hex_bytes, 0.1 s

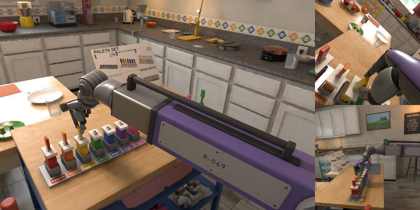R -252 444 670, -2 100 3, -66 -3 75, 4, tips 15 30 122, 15 65 123, 7 32 71, -8 28 66, -17 31 56. Base. Camera 589, 2 46 89, 100 -4 0

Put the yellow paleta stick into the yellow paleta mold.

800800800800800800ED57FE7CE7F77F381D800800800800800800800800800800800800800
